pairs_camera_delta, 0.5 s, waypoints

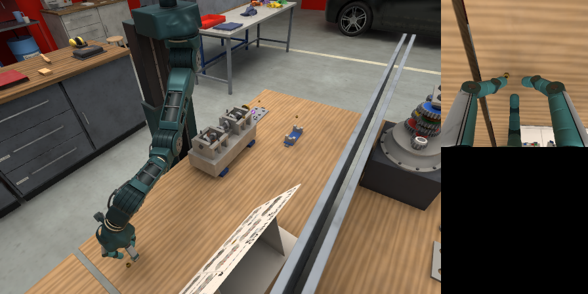R -296 337 770, 5 76 65, 92 -29 26, 32, tips 0 -24 152, 21 12 152, -21 12 152. Base. Camera 799, -6 -76 -65

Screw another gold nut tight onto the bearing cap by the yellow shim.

position x=-1 y=-1 z=+0 rotation rx=-0.1 ry=+0.1 rz=-0.1 grip=+1 thumb thumb_x=+0 thumb_y=+0 thumb_z=+0 index index_x=-1 index_y=+0 index_z=+0 middle middle_x=+0 middle_y=+0 middle_z=+0 | base forward=+33 left=-1 turn_left=-2.5
